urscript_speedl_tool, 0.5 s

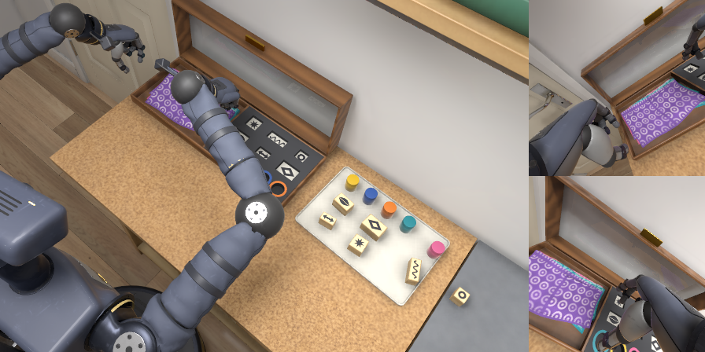R -102 942 752, -7 100 6, 64 0 77, 78, tips 15 -5 125, 20 99 126, 4 76 123, -10 40 66, -22 39 60. L -327 913 874, 7 100 -5, -64 0 -77, 19, tips 15 -23 124, 15 -70 126, 6 -43 74, -10 -41 66, -21 -39 60. Base. Camera 1081, 2 86 51, 100 -2 0

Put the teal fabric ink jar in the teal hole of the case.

speedl(in_tool([0.000, 0.000, 0.000, 0.00, 0.00, 0.00]), a=5) # right
rq_move(0) # right
set_thumb([0.000, 0.000, 0.000]) # right
set_index([0.003, 0.001, 0.001]) # right
set_middle([0.003, 0.017, 0.000]) # right
set_ring([0.000, 0.000, 0.000]) # right
set_little([0.000, 0.000, 0.000]) # right
speedl(in_tool([0.000, 0.000, 0.000, 0.00, 0.00, 0.00]), a=5) # left
rq_move(206) # left
set_thumb([0.000, 0.000, 0.000]) # left
set_index([0.000, 0.000, 0.000]) # left
set_middle([0.000, 0.000, 0.000]) # left
set_ring([0.000, 0.000, 0.000]) # left
set_little([0.000, 0.000, 0.000]) # left
set_base([0.000, 0.000, 0.000])
